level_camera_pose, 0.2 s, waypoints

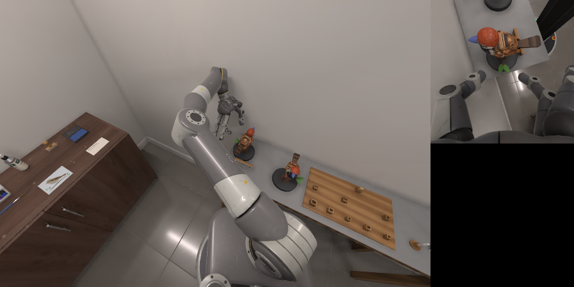R 111 704 612, 35 86 -36, -75 3 -67, 69, tips 0 -47 176, 30 124 157, 0 45 178, -30 124 157. Base. Camera 1720, 0 82 58, 100 0 0
R528676403535586464425503433069t500500500i500500500m500500500r500500500 B500500500

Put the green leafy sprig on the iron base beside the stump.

done
